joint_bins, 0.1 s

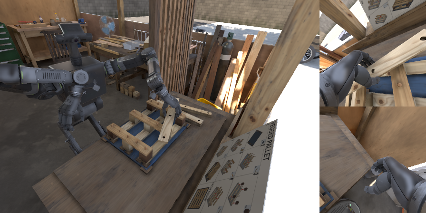R joints 146 39 -118 131 -76 104 -34, 346 -226 211, 0 0 -100, 37 -93 0, 62, tips 15 8 125, 21 85 126, 4 85 126, -12 85 122, -27 88 109. L joints 119 26 -115 81 77 -72 78, 630 170 168, -1 1 -100, -93 -38 0, 45, tips 16 -18 124, 21 -77 125, 5 -77 125, -13 -77 121, -28 -74 110. Torso joints 246. Base. Camera 980 -443 726, -47 67 -58, 80 60 5

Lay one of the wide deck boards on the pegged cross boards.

128 128 128 128 128 128 128 166 128 128 128 128 128 128 128 128 128 128 128 128 128 128 128 125 125 132 124 129 135 114 79 128 128 128 128 127 128 128 128 128 128 128 128 128 128 128 128 128 128 128
